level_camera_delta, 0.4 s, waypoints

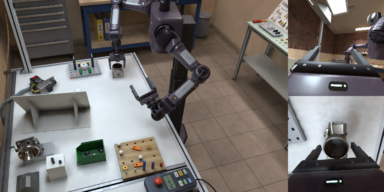R -171 1216 1752, 0 100 1, 98 0 22, 99. L 8 964 1232, -52 -57 64, 78 0 63, 110. Base. Camera 1282, 2 65 76, 100 -3 0

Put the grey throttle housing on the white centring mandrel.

R500500500500500500471 L500500500500500500500 B500500500
